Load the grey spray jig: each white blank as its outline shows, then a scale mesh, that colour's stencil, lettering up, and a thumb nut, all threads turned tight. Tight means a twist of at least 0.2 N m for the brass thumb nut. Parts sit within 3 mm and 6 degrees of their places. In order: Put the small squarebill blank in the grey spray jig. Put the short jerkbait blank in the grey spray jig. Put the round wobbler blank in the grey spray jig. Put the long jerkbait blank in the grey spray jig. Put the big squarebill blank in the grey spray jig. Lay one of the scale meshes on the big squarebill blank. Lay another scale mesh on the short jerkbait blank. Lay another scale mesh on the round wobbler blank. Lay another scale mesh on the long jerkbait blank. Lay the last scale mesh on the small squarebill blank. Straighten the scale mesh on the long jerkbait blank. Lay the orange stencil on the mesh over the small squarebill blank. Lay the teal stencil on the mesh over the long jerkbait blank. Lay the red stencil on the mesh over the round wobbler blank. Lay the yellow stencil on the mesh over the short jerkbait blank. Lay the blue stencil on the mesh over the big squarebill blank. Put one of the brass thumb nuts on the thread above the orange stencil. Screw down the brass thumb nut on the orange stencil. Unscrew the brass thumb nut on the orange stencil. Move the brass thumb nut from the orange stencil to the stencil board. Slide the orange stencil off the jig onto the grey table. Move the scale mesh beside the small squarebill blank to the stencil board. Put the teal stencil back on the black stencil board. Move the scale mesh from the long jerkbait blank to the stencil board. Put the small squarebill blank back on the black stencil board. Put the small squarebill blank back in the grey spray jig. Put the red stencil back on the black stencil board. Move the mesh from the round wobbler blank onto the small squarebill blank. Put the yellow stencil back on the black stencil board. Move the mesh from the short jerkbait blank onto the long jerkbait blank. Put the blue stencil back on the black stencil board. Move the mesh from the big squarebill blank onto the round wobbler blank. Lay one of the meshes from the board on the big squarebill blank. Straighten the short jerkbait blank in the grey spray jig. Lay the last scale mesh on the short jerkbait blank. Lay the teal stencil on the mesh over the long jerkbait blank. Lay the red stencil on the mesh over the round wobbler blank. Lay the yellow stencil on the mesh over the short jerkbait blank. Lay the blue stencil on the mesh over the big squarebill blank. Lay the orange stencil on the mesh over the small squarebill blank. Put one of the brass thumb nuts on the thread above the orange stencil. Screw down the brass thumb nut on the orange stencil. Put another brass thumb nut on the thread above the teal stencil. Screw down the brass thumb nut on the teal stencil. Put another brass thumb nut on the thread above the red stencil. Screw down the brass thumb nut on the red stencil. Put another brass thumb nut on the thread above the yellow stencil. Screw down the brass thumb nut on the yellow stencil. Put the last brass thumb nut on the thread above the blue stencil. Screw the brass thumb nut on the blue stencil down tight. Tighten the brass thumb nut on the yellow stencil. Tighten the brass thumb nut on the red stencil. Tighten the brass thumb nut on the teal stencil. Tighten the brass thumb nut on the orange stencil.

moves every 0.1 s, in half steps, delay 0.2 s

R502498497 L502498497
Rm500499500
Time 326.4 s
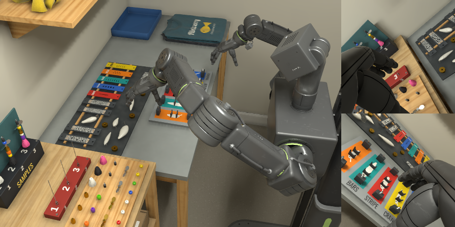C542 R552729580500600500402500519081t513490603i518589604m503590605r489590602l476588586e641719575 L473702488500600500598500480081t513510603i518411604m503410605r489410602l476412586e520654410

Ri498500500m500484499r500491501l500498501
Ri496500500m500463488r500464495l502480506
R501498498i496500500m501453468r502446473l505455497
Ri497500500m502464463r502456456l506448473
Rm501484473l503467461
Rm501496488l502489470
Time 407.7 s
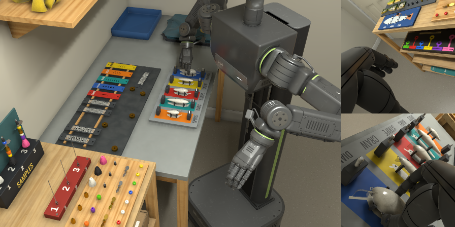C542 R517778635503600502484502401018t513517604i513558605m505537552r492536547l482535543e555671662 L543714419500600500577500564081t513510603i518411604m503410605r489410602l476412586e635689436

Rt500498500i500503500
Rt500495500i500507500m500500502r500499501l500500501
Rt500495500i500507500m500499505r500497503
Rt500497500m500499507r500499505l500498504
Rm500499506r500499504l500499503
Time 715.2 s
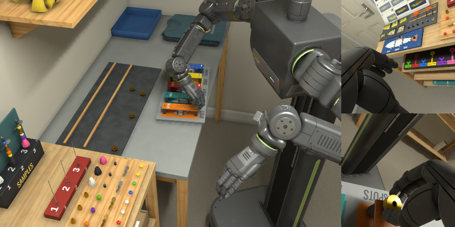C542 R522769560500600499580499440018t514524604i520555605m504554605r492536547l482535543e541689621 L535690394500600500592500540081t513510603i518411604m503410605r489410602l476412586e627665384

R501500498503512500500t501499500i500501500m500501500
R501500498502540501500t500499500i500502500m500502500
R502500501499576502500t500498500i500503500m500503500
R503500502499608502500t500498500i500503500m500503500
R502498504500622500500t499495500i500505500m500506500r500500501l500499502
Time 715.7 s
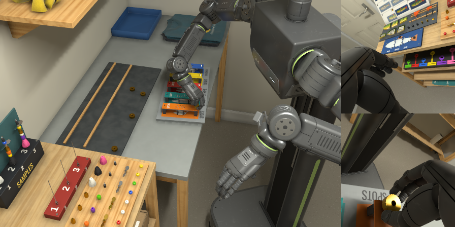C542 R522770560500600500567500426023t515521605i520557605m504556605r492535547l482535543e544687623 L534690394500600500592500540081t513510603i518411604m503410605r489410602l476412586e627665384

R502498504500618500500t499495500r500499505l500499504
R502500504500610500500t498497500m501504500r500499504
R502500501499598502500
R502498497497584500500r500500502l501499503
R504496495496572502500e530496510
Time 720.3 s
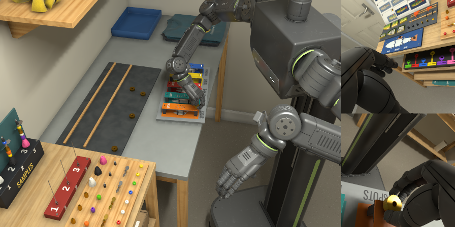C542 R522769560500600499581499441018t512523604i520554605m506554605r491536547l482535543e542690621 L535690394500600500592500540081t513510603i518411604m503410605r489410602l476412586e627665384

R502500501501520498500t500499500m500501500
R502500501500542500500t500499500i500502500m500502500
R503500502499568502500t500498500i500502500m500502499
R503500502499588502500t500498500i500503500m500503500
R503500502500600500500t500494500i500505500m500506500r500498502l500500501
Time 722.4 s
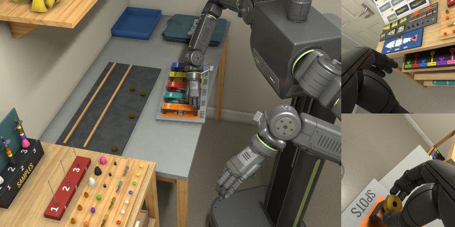C542 R522770560501600500494500400022t513522605i520556605m506556606r492534555l482533550e550677629 L535690394500600500592500540081t513510603i518411604m503410605r489410602l476412586e627665384

R502498501500480503500i500495500
R502500501500466503500t500504499i499499500m499497499
R502498501499452502500t500509498i499498499m499494498r500500499l501500499
R502498501500442500500r500500497l501500498
R500498500500438500500t500506499i500497499m500496499e479526485
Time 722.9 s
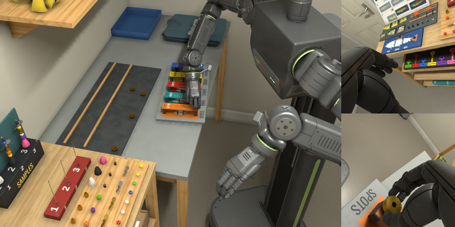C542 R522769560500600500511500401020t513522604i520554606m505554605r492534555l482533550e550678628 L535690394500600500592500540081t513510603i518411604m503410605r489410602l476412586e627665384

R500498500500440500500t500507499i499496499l500500498
R500498500500448500500t501508499m500495499r500500498l500500498
R502498501500464500500t501509498i499495499m500495498r500500498
R502498501500480500500t500510498r500500498l501501498
Rm500495498r500500498
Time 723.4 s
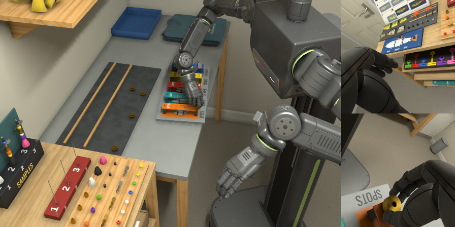C542 R522769560500600500550500413019t513522605i520554605m505553606r492534552l482533547e546683625 L534690394500600500592500540081t513510603i518411604m503410605r489410602l476412586e627665384

Rr500500498l500501498
Ri499495498r500500498l500500498
hold
hold
R502496501r500501499l500501499
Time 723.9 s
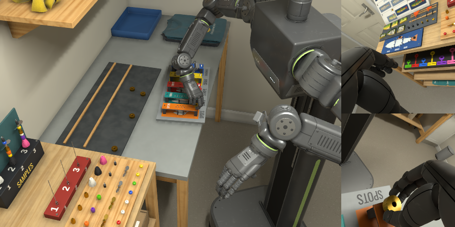C542 R522769560500600500553500415019t513523605i520554605m505553605r492534549l482534544e546684625 L535690394500600500592500540081t513510603i518411604m503410605r489410602l476412586e627665384

R502494501
R502490501
R503488500
R503488500t500510497r500501499
R503488500
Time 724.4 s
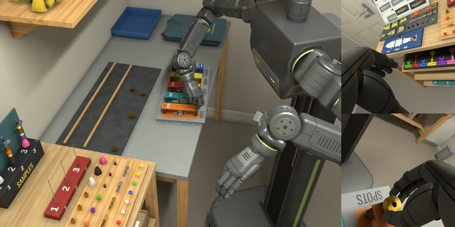C542 R522768560500600500553500415019t512523605i520554605m505553605r492535548l482535543e546683625 L534690394500600500592500540081t513510603i518411604m503410605r489410602l476412586e627665384

hold
R502494501
hold
hold
hold
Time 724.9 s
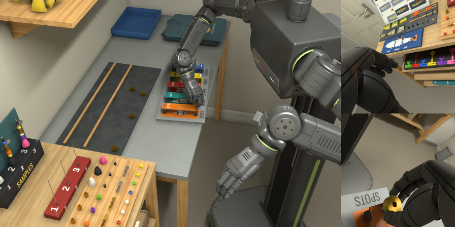C542 R522766560500600500553500415019t512523604i520554605m505553605r492535547l482535543e546682626 L534690394500600500592500540081t513510603i518411604m503410605r489410602l476412586e627665384

R502488501
R500476500
R494476498500502500500
R482482494500506500500
R453492486500514500500
R427496478500522500500
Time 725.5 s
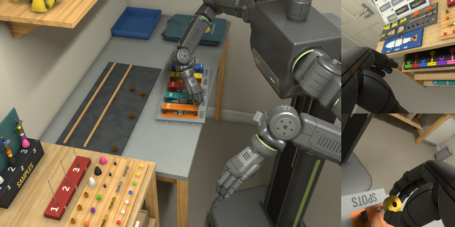C542 R520763559500600500552500414019t512523604i520554605m505553605r492535547l482535543e546681626 L535690394500600500592500540081t513510603i518411604m503410605r489410602l476412586e627665384

R401498469500534500500
R386500466500544500500
R382498465499552502500t501512497i500495499m500493497r499501500
R384498465500554503500
R386498466500558503500
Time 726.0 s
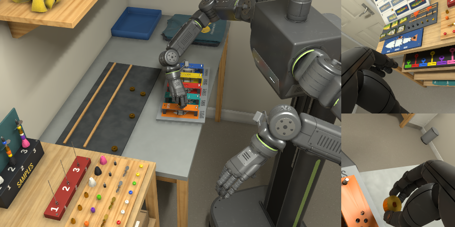C542 R500763553501600500528500404019t512523604i520554605m505553605r492536547l482535543e540689620 L534690394500600500592500540081t513510603i518411604m503410605r489410602l476412586e627665384

R386500466500558503500
R388500467499560502500e460526456
R388500467499560502500e456522452
R386502466499560502500
R384506465500558503500
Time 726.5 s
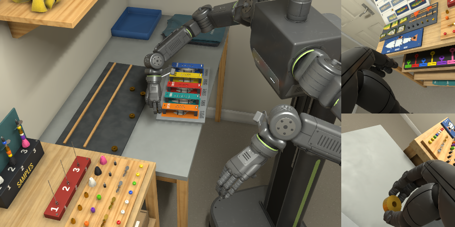C542 R475763546501600500486500401018t512523604i520554605m505553605r491536547l482535543e532696611 L535690394500600500592500540081t513510603i518411604m503410605r489410602l476412586e627665384

R384516465500556503500
R386528466500554503500
R399546468500548503500
R419562475502540501500
R449564485502526501500
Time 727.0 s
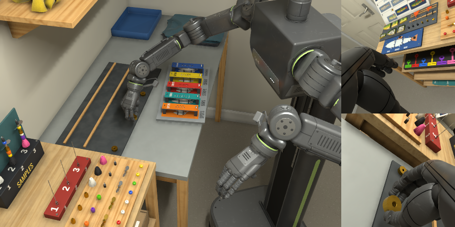C542 R451768538501600499448500414018t512523604i520554605m505553605r491536547l482535543e522702595 L534690394500600500592500540081t513510603i518411604m503410605r489410602l476412586e627665384

R478554493500514503500
R496534499500506503500
R502516501
hold
hold
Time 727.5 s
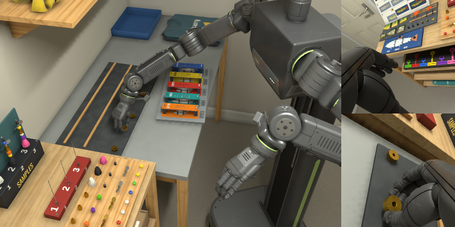C542 R444778536501600500438500421018t512523604i520554605m505553605r491536547l482535543e519706584 L535690394500600500592500540081t513510603i518411604m503410605r489410602l476412586e627665385

hold
R502506501
R502512501
R502516501
R502514501t501509498i499497499m500495498
Rt500503500i500499500m500498500
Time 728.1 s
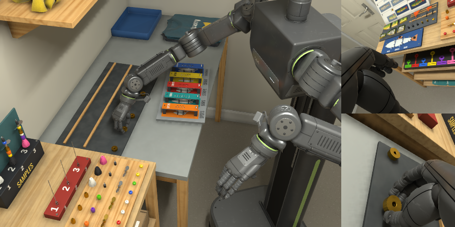C542 R444780536500600500438500421018t512523604i520554605m505553605r491536547l482535543e519707583 L535690394500600500592500540081t513510603i518411604m503410605r489410602l476412586e627665385

R502502501498500499500t500499500i500501500m500501500
Rt500499500i500501500m500501500
Rt500498500i500502500m500502500
Rt500498500i500503500m500502500
Rt500495500i500506500m500507500r500499501l500500501
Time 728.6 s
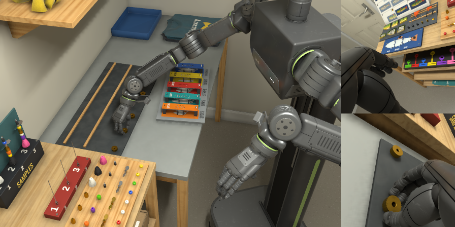C542 R444781536501600499438500421022t512521605i520555605m505555606r491536547l482535543e519707582 L535690394500600500592500540081t513510603i518411604m503410605r489410602l476412586e627665385

Rt500494500i500507500m500509500r500500503l501498502
Ri500506500r500498505l500498504
Rr500499503l500499503
Rt501499500r500498503l500500502
R502494501r500499503l500500501
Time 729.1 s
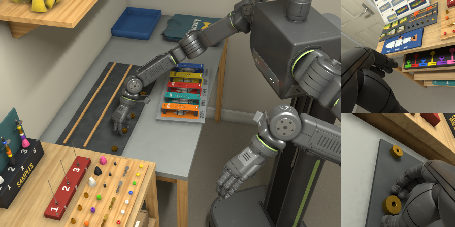C542 R444781536501600499438500421036t512515605i521563605m505564606r491535551l482533546e519707581 L535690394500600500592500540081t513510603i518411604m503410605r489410602l476412586e627665385

R502484501i499500500l500500501
R502466501l500500501
R503442502r500500501l501500501
R502424504r500500501l501500501e495466544
R503414502l501500501
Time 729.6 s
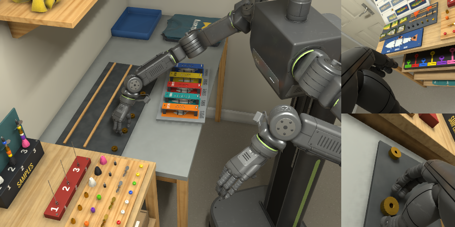C542 R444778536501600499438500421038t513514605i520564605m505564606r491533554l481533548e519705585 L535690394500600500592500540081t513510603i518411604m503410605r489410602l476412586e627665385

R502422501l500500502
R502442501
R502464501
hold
hold
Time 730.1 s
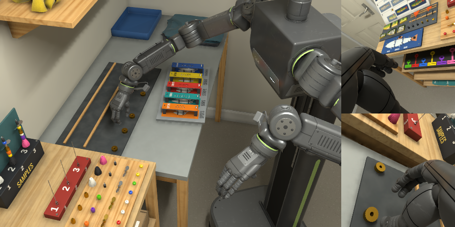C542 R444763536501600499438500421038t513514605i520564605m505564606r491533555l482533550e518699592 L535690394500600500592500540081t513510603i518411604m503410605r489410602l476412586e627665385

R502496501
hold
hold
hold
B499494503
B498485507
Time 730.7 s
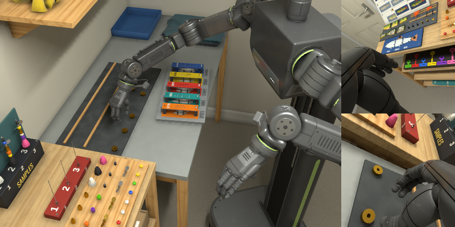C542 R444761536501600499438500421038t513514605i520564605m505564606r491533555l482533550e518699592 L535690394500600500592500540081t513510603i518411604m503410605r489410602l476412586e627665385

B498474513
B497463517
B496454521
B496448525
B496442528
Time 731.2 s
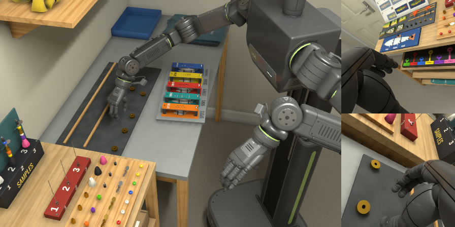C542 R441761543501600499443500418038t513514605i520564605m505564606r491533555l482533550e512699604 L538690406500600500589500545081t513510603i518411604m503410605r489410602l476412586e631665402

B495439530
B495437530
B495437530
B496439529
B496444527
